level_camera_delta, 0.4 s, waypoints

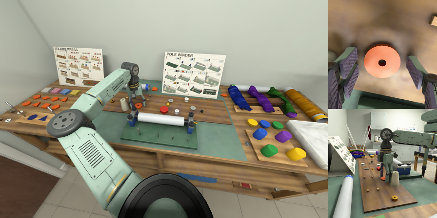R -175 502 547, 0 100 0, 99 0 12, 70. Base. Head 2 45. Camera 531, 0 71 71, 100 0 0

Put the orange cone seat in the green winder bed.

R500501500500500500460 B500500500
